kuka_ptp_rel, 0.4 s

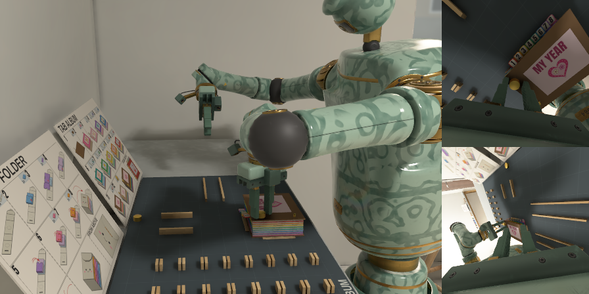R joints 62 68 -41 103 151 -94 57, 475 -258 978, 0 77 -64, 1 -64 -77, 22. L joints 99 26 -99 126 112 -99 72, 363 63 852, 0 -1 -100, -86 -51 1, 29. Torso joints 240. Base. Camera 521 1000 1266, -6 -96 -26, -100 7 0

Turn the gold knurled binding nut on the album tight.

R: PTP_REL {A1 0.02, A2 0.03, A3 0.01, A4 0.05, A5 0.01, A6 0.01, A7 0.03}
L: PTP_REL {A1 5.46, A2 -1.30, A3 -5.33, A4 0.07, A5 -0.81, A6 6.64, A7 47.00}
